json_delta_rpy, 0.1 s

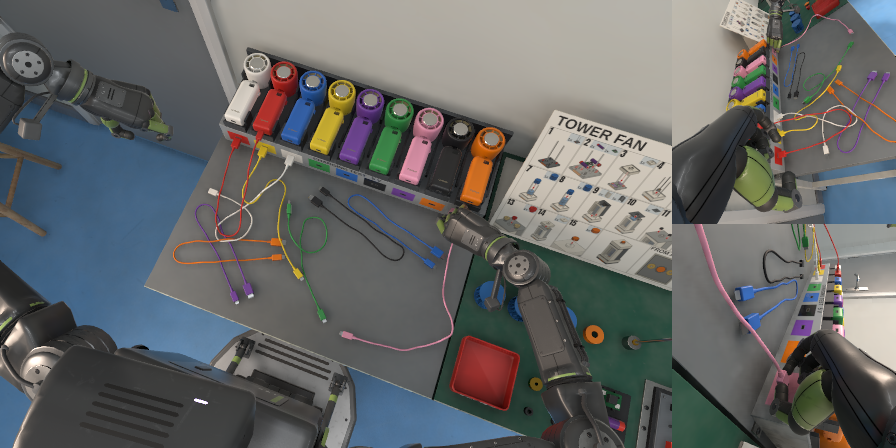R 561 -285 31, 68 6 -73, -5 100 3, 5, tips 18 33 106, 18 60 108, 7 46 63, -10 43 56, -22 42 51. L 430 336 222, 0 -1 -100, -28 96 -1, 26, tips 16 -19 106, 16 -75 107, 6 -44 74, -10 -40 66, -21 -39 59. Base. Camera 167 -133 951, 30 10 -95, 35 -94 1

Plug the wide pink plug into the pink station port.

{"right": {"rotation": {"roll": 0.0, "pitch": 0.5, "yaw": -0.2}, "grip": 0.00}, "left": {"position": {"x": 0.5, "y": -0.1, "z": -0.2}}, "base": {"forward": 0.2, "left": -0.1, "turn_left": 0.0}}
